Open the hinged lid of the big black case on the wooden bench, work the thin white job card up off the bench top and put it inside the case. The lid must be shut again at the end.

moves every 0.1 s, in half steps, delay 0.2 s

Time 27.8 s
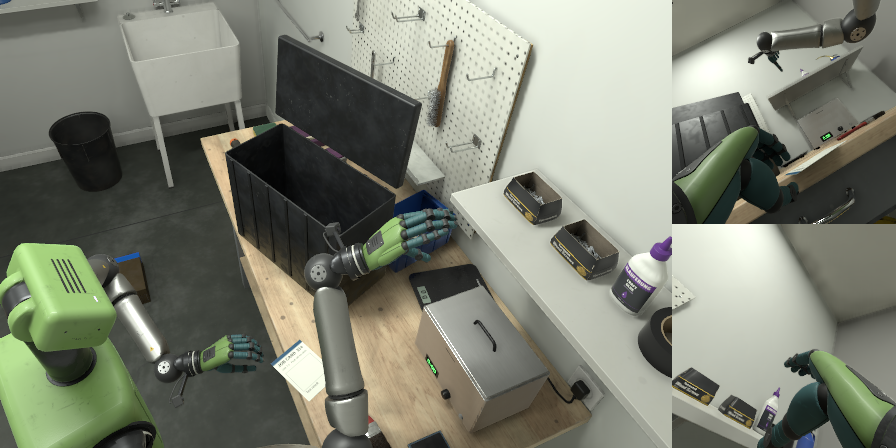C545 R551674413597521512521402502096t515487623i521606624m504606625r488607621l472604602e511740338 L455803420589544508457589488032t515477624i521430626m504430626r487429621l472427609e346775472

L495512509506522472500
L502510507505520474500
L516508502502516481500
L533506500501510488500
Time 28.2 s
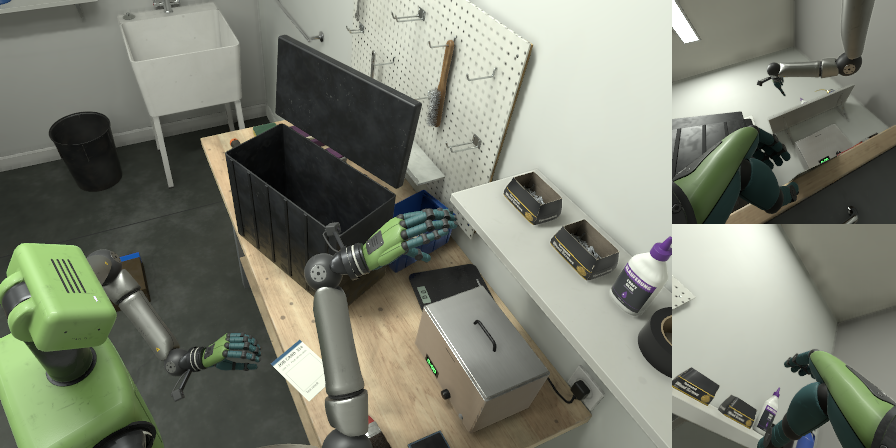C545 R551674413597521512521402502096t515487623i521606624m504606625r488607621l472604602e511740338 L454805422597524493476597499032t515477624i521430626m504430626r487429621l472427609e349773474

L544504496502506494500
L548502494
L543500493
L532500494
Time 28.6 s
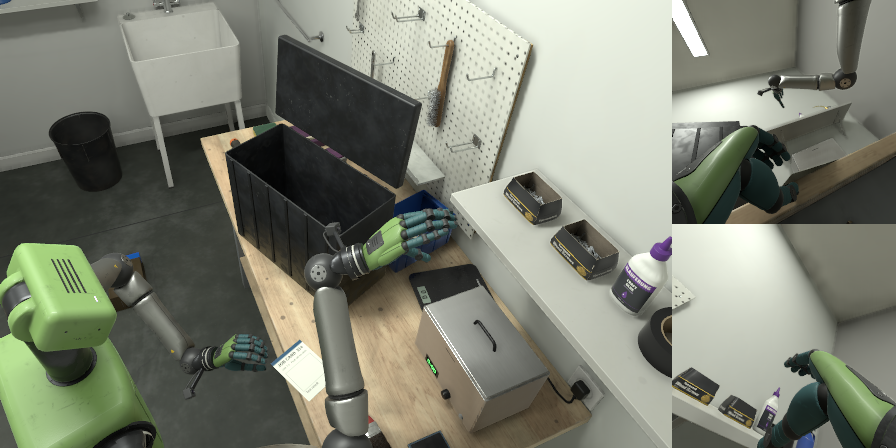C545 R551674413597521512521402502096t515487623i521606624m504606625r488607621l472604602e511740338 L460806421598514485487599502032t515477624i521430626m504430626r487429621l472427609e357776473

L522502497
L514502498
hold
L503498500
